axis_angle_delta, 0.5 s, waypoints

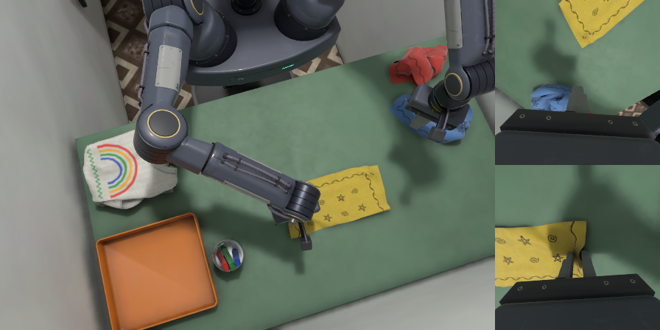R 571 -55 13, 0 3 -100, 0 -100 -3, 15. L 464 281 162, -1 0 -100, -70 -71 1, 0. Base. Camera 653 -196 984, -24 7 -97, 29 96 0

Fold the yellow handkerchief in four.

right position: 0.0 0.0 -0.3; rotation: 0.69 0.72 -0.07 0.1; gripper: 0.8
left position: 0.0 0.0 0.0; gripper: 0.4
